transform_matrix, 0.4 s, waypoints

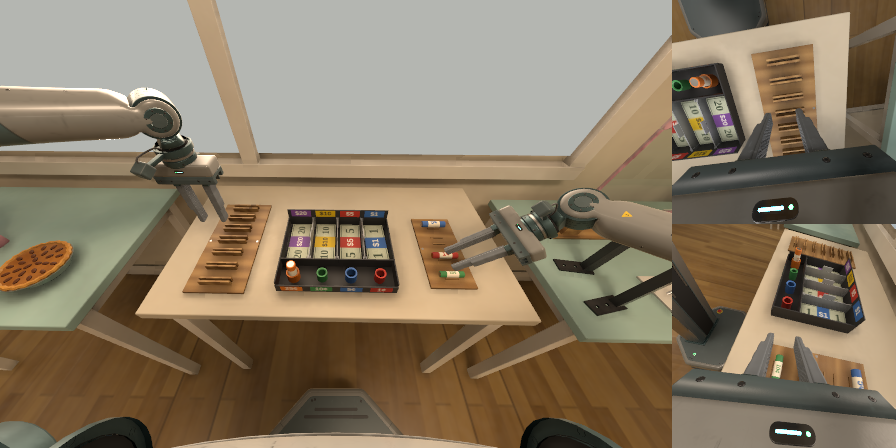R 467 -305 102, -1 75 -66, 100 5 5, 38. L 554 324 168, 0 0 -100, 1 100 0, 44. Base. Head 0 47. Camera 134 -1 585, 68 0 -73, 0 -100 0
right matrix: -0.072 0.997 -0.010 0.467 0.654 0.055 0.754 -0.305 0.753 0.048 -0.657 0.102; gripper: 0.038
left matrix: -1.000 0.014 0.003 0.554 0.014 1.000 -0.004 0.324 -0.003 -0.004 -1.000 0.168; gripper: 0.044
base: 0.000 0.000 0.000
head: 0.002 0.814

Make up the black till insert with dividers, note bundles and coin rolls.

right matrix: 0.010 1.000 0.014 0.469 0.503 -0.017 0.864 -0.364 0.864 -0.001 -0.503 0.077
left matrix: -1.000 0.023 0.003 0.554 0.023 1.000 -0.006 0.325 -0.003 -0.006 -1.000 0.168
